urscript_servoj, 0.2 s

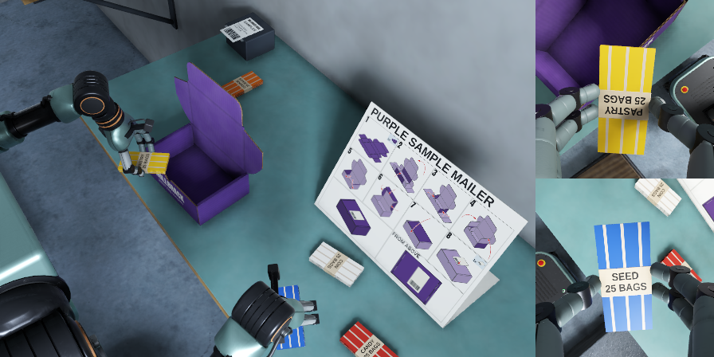R joints -4 8 131 22 -101 43, 438 -200 174, 38 24 -89, 81 -55 20, 49, tips 0 -32 146, 12 33 147, -12 35 146. L joints -9 41 126 41 -92 70, 416 325 147, 27 -8 -96, -66 -74 -12, 49, tips 0 33 145, 12 -33 146, -12 -34 146. Torso joints 851. Base. Camera 129 -574 1150, 37 52 -77, 81 -59 0
servoj([-0.0766, 0.1457, 2.2828, 0.3774, -1.7629, 0.7552]) # right
rq_move(155) # right
set_thumb([0.000, -0.032, 0.146]) # right
set_index([0.012, 0.033, 0.147]) # right
set_middle([-0.012, 0.035, 0.146]) # right
servoj([-0.1535, 0.7075, 2.1933, 0.7082, -1.6069, 1.2270]) # left
rq_move(156) # left
set_thumb([0.000, 0.033, 0.145]) # left
set_index([0.012, -0.033, 0.146]) # left
set_middle([-0.012, -0.034, 0.146]) # left
set_torso([0.851])
set_base([0.000, 0.000, 0.0000])

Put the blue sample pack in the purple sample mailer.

rq_move(185) # right
set_thumb([0.000, -0.028, 0.145]) # right
set_index([0.012, 0.028, 0.145]) # right
set_middle([-0.012, 0.033, 0.146]) # right
servoj([-0.0044, 0.4946, 2.0763, 0.5337, -1.7473, 1.3147]) # left
rq_move(186) # left
set_thumb([0.000, 0.028, 0.144]) # left
set_index([0.012, -0.028, 0.145]) # left
set_middle([-0.012, -0.032, 0.146]) # left
